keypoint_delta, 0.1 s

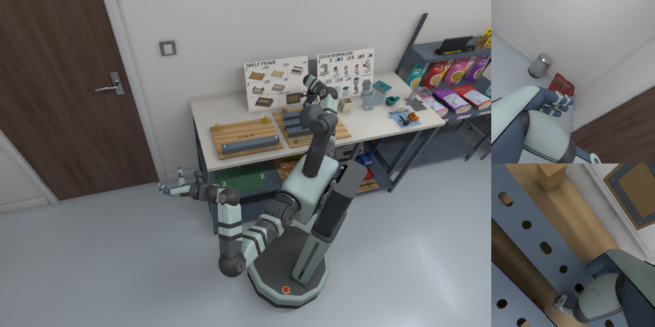R 441 1223 1418, 18 74 -64, -21 67 71, 6, tips 13 26 104, 15 44 104, 4 46 104, -11 43 102. L -249 899 666, -56 5 82, 77 -33 55, 81, tips 13 10 103, 18 -89 104, 3 -89 105, -11 -90 102. Base. Camera 2081, 3 77 64, 100 -4 0

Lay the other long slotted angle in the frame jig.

R500480501497505504499497496t503531485i501488495m500495498r501496498 L500500500500500499500500499 B500500500
